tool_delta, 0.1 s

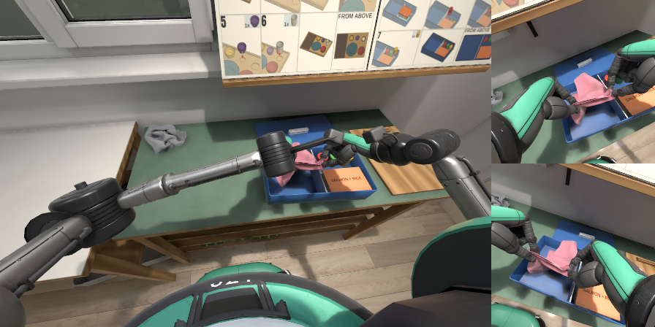R 232 404 300, -39 92 -5, -7 3 100, 0, tips 14 43 122, 19 54 124, 6 45 63, -10 43 56, -22 42 51. L 134 406 293, 39 92 1, 7 -3 -100, 0, tips 16 -42 126, 18 -55 127, 6 -45 63, -11 -43 55, -22 -42 50. Base. Head -8 49. Camera 567, 1 81 59, 100 -1 0

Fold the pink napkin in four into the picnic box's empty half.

R493485515503500501500t503514494i501485493m500500500r500500500l500500500 L494515514496500498500t501476491i502524490m500500500r500500500l501501501 B500500500 E499499
